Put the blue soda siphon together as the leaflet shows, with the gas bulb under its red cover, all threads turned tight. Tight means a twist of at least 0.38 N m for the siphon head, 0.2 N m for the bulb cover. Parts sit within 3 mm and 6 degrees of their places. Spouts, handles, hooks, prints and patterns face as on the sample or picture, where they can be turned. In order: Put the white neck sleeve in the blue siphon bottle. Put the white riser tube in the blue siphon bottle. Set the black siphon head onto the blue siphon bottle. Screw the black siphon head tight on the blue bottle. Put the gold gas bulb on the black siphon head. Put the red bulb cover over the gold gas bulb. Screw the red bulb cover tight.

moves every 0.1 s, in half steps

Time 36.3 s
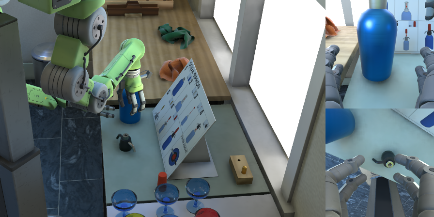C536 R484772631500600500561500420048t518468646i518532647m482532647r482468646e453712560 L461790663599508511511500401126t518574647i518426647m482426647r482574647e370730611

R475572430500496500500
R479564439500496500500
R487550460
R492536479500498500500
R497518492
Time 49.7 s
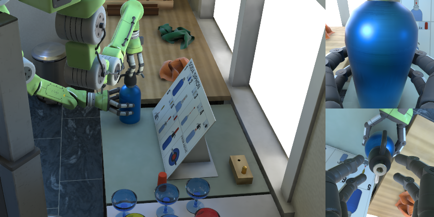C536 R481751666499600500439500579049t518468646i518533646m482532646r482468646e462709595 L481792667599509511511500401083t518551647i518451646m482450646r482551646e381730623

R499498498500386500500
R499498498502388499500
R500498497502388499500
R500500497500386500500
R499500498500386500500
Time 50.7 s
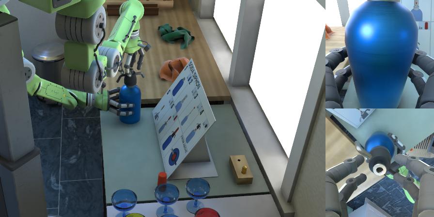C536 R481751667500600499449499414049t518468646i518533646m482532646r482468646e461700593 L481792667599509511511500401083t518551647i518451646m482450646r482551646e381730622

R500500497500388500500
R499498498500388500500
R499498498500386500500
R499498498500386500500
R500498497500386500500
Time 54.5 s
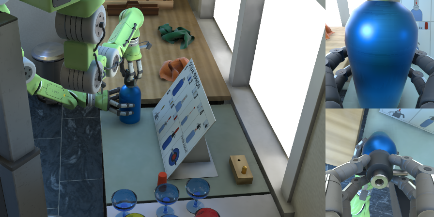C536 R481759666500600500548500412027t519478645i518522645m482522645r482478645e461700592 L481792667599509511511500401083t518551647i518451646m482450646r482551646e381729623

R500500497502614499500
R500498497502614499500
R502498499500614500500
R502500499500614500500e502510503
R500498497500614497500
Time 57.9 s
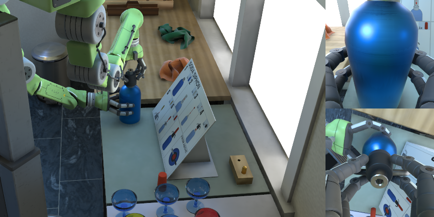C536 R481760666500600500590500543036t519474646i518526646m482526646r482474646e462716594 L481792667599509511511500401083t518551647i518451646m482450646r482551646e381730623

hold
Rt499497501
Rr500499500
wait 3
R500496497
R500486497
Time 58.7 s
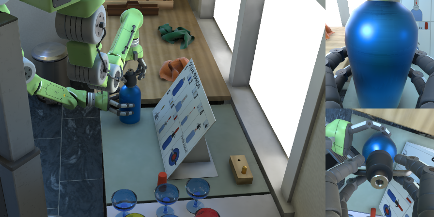C536 R481760667500600500590500543048t518468647i518532646m482532646r482468647e462716594 L481792667599509511511500401083t518551647i518451646m482450646r482551646e381730623

R499474498
R499462498500492500500
R498460497500482500500
R498474497500464500500
R499490498500444500500
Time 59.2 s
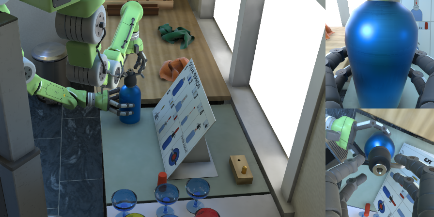C536 R481752666500600500584500555048t518468647i518532646m482532646r482468647e462713595 L481792667599509511511500401083t518551647i518451646m482450646r482551646e381730623

R500498497500422500500
R500500497500404500500
R499500498500396500500
R499498498500394500500e499480498 Le501502502
R498498497500396500500
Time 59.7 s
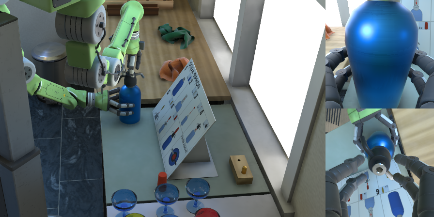C536 R481752667500600500515500599048t518468647i518532646m482532646r482468647e462710595 L481792667599509511511500401083t518551647i518451646m482450646r482551646e381730623

R499498498500394500500
R500498497500394500500
R500498497500394500500
R499500496502394499500
R499500498502394499500
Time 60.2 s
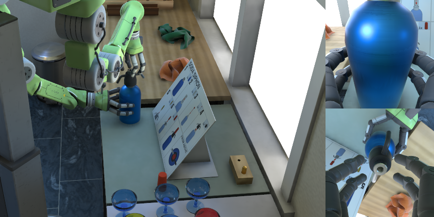C536 R481752667500600500428500569048t518468647i518532646m482532646r482468647e462706594 L481792667599509511511500401083t518551647i518451646m482450646r482551646e381730623

R498498497500394500500
R499498498500396500500e500476500 Le501502502
R499498498500394500500
R499498498500394500500
R499498498500394500500
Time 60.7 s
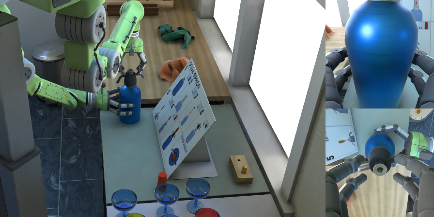C536 R481752667500600500400500490048t518468647i518532646m482532646r482468647e461701593 L481792667599509511511500401083t518551647i518451646m482450646r482551646e381730622

R498500497500396500500
R500498497502394499500
R499498498502394499500
R499498498500394500500
R498500497500398500500
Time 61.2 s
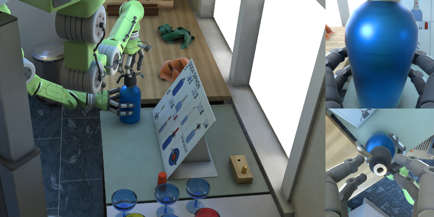C536 R481752667500600500459500409048t518468647i518532646m482532646r482468647e461697593 L481792667599509511511500401083t518551647i518451646m482450646r482551646e381730622

R500498497500412500500
R500502497500430500500
R500514497500458500500
R498530497500480500500
R499536498502492499500
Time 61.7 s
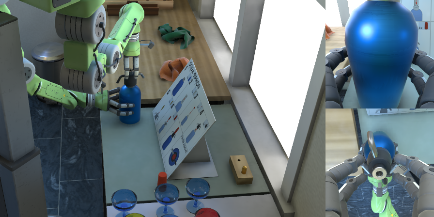C536 R481755666500600499511499401048t518468647i518532646m482532646r482468647e461697592 L481792667599509511511500401083t518551647i518451646m482450646r482551646e381730622

R499530498
R499518498
hold
hold
hold
Rt500506500i500495500m500495500r500505500
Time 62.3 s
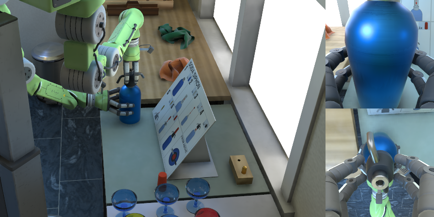C536 R481760667500600500513500401048t518468647i518532647m482532646r482468647e461699592 L481792667599509511511500401083t518551647i518451646m482450646r482551646e381730622

Rt500511500i500489500m500489500r500511500
Rt500504499i500495499m500495499r500505499
Rt500511497i500484496m500484496r500516496
Rt500504500i500497500m500501500r500503500
Rt500504499i500494499m500494499r500506499
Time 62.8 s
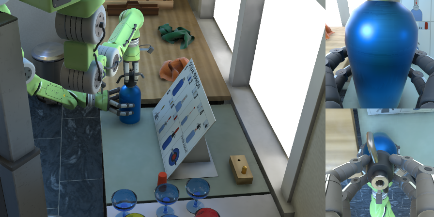C536 R481760667500600500513500401029t518478646i518523646m482524646r482477646e461699592 L481792667599509511511500401083t518551647i518451646m482450646r482551646e381730622

Rt500510496i500483494m500483494r500517494
Rt500514494i500477491m500476491r500522491
hold
Ri500479492m500479492r500521492
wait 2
R500498497500542500500t500512496
R500498497500586500500
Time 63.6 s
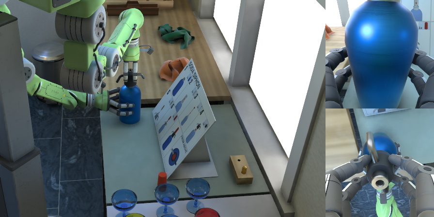C536 R481760666500600500493500400027t519479645i518522645m482523646r482478646e461699592 L481792667599509511511500401083t518551647i518451646m482450646r482551646e381730622

R499498498500606500500
R499498498500600500500t500515495i500476491m500476491r500524491
R499498498500562500500t500517494i500473489m500473489r500527489
R499498498500524500500t499519492i500470487m500470487r500530487
R499498498t499516494i500474489m500473489r500526489
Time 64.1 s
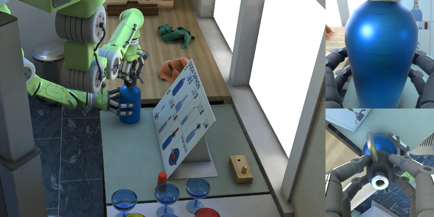C536 R481760666500600499440500420026t519480645i518522646m482523646r482478646e461702592 L481792667599509511511500401083t518551647i518451646m482450646r482551646e381730622

Rt499513495i500478491m500477491r500522491
R499498498501508502500t500516494i500473489m500473489r500527489
R499498498500542500500t500512495i500479492m500479492r500521492
R499498498500582500500
R499498498502602499500
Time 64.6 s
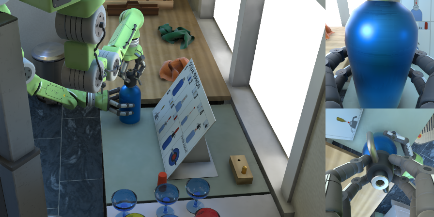C536 R481760666500600499414500449027t519479645i518522646m482523646r482478646e461703592 L481792667599509511511500401083t518551647i518451646m482450646r482551646e381730623

R499498498502598499500t499514495i500476491m500476491r500524491 Lt500480499i500538495
R500498500500564500500t499517494i500473489m500473489r500527489
Rt500519493i500470487m500470487r500530487
Rt500519492
hold
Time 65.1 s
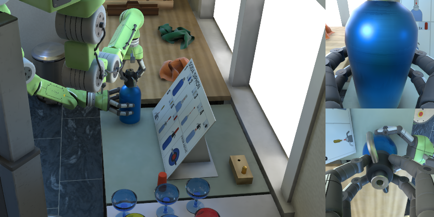C536 R481760666500600499401500484026t519479645i518522646m482522646r482478646e461705593 L481792667599509511511500401083t518551647i518451647m482450646r482551646e381730623

R499498498500506500500
R499498498502542499500
R499498498502580499500
R499500498500600500500
R500500500500598500500
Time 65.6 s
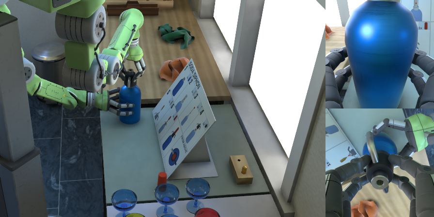C536 R481760666500600499405500531026t519480645i518522646m482522646r482478646e461707593 L481792667599509511511500401083t518551647i518451647m482450646r482551646e381730623

R500498500500564500500
R500498497500526500500
hold
hold
R499500498502542499500e500498500
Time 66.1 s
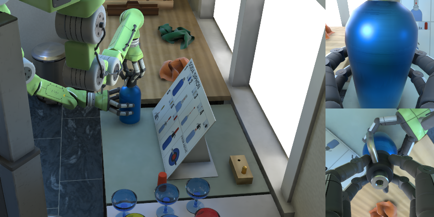C536 R481760666500600499420500559026t519480645i518522646m482522646r482478646e461708593 L481792667599509511511500401083t519551647i518451647m482450646r482551646e381730623

R500500500502586499500t499516494i501474489m501474489r501527489
R499500498500604500500t499517493i501472487m501472488r501529487
R502500499500598500500t499519492i501470486m501470486r501530486
R502500499500564500500i501470486r501530486
Ri501471486r501530486
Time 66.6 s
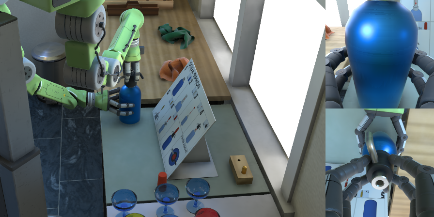C536 R481760666500600500480500598026t519479645i518521646m482522646r482478646e461710593 L481791667599509510510500401083t519551647i518451647m482450646r482551646e381730623

hold
R500500497502502499500
hold
hold
R500500500500540500500
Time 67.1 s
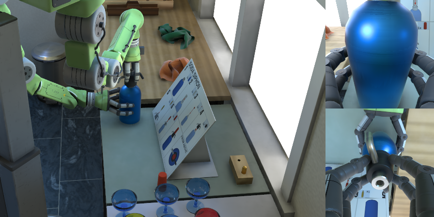C536 R481760666500600500480500598026t519479645i518521645m482522646r482478646e461710593 L481791667599509510510500400083t519551647i518451647m482450646r482551646e381730623

R500500500500572500500
R499500498500558500500
R500500497
hold
R502500496502506499500i501471487m501470487r501530486
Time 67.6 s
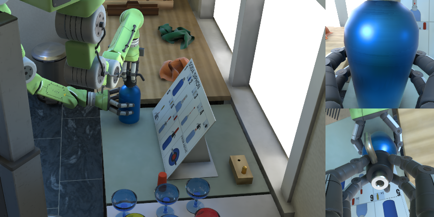C536 R481760667499600500513500599026t519479645i518521645m482522646r482478646e461711593 L481791667599509508508500400082t518550647i518452647m482450647r482550646e382729624

hold
hold
Rt500514495i501478491m501477491r501523491
Rt500505499i500492498m500492498r500508498
Rt500499500i500501500m500501500r500499500
Rt500499500i500502500m500501500
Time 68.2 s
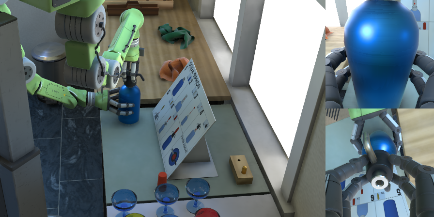C536 R481760667499600500514500599030t519477646i518522646m482524646r482477646e461711593 L481791667599509509509500400082t519550647i518452647m482450646r482550646e382730623

Rt500499500i500502500m500502500r500498500
Rt500499500i500502500m500502500r500498500
Rt499495500i500506500m500506500r500494500
Rt499492500i500509500m500507500r500492500
Rt499491500
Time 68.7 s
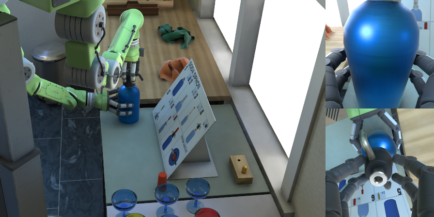C536 R481760667500600500516500599042t519471646i518528646m482529646r482471646e461712593 L481792667599509511511500401081t519550647i518452647m482450646r482550646e381730623

Rt500493500i500505500m500504500
Rt500498501i500502501
Rt500501501
hold
Rt500502500
R499496498
R499484498
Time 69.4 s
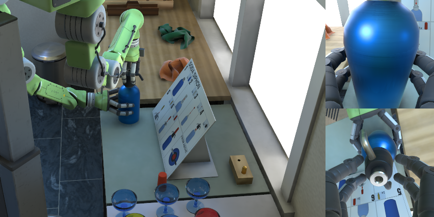C536 R481760667500600500516500599050t518467647i518533647m482532646r482468646e461712593 L481792667599509511511500401081t519550647i518452647m482450646r482550646e381730623

R499468498m500500501
R498454497
R501444494498498501500
R512444489498492501500
R525450480500484500500
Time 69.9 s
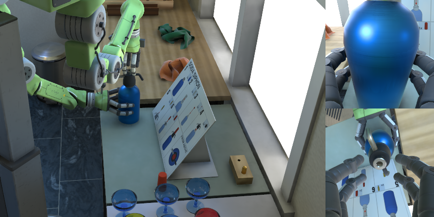C536 R482748666500600500513500599050t518467647i518533647m482533647r482468646e462707594 L481792667599509511511500401081t518550647i518452647m482450646r482550646e381730623

R550464460500474500500
R574478442500466500500
R587486433499462498500
R587486433499462498500
R589486435499460498500e525474473 Le501502502
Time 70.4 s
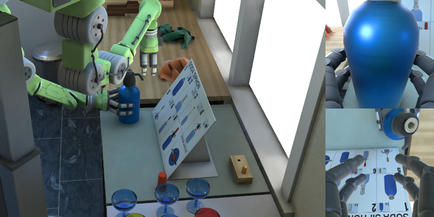C536 R498743654500600500487500599050t518467647i518533647m482533647r482468646e467702587 L481792667599509511511500401081t518550647i518452647m482450646r482550646e381730623

R590486436499460498500
R590488436499460498500 Li501536493m501538494
R591486438499462498500
R592486443499462498500
R593486444499460498500
